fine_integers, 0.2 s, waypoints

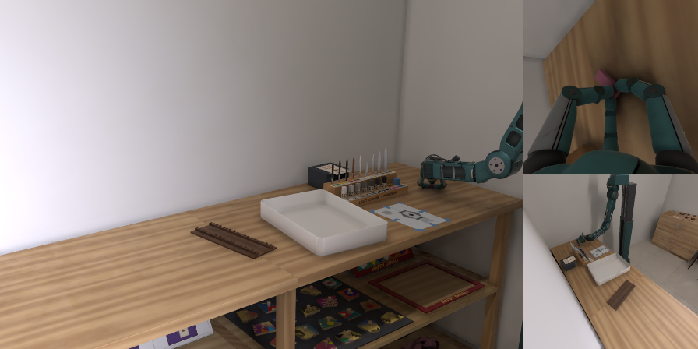R 592 72 20, 60 -35 -72, -62 36 -69, 11, tips 0 -4 145, 15 9 151, -16 9 151. Base. Camera -1416 1217 747, 93 -22 -30, -23 -97 0
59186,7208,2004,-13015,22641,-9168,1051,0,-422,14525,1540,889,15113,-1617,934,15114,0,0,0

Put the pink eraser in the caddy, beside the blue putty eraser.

59199,7591,4028,-12156,22991,-8527,0,0,-336,14463,-279,-106,14042,140,-84,14120,-5,0,2
